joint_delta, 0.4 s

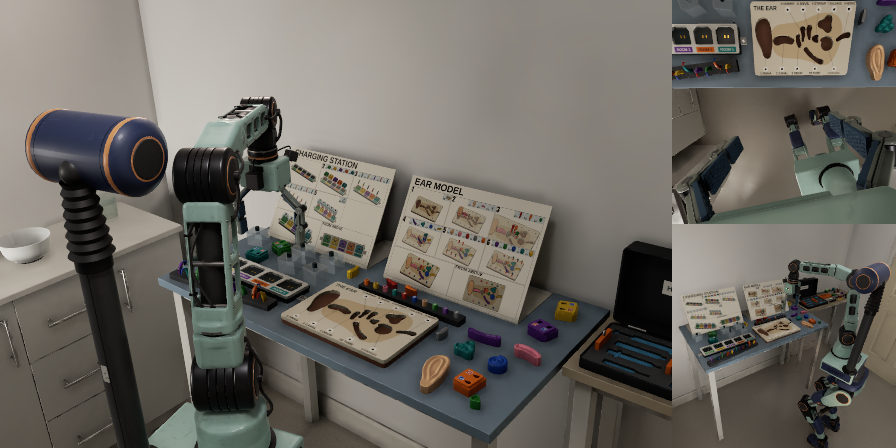R joints -27 2 -8 92 0 86 19, 408 127 304, 0 0 -100, -1 -100 0, 136. Torso joints 290. Base. Camera -768 -650 935, 81 42 -40, 44 -90 -5

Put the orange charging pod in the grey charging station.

R530408428651478438451444
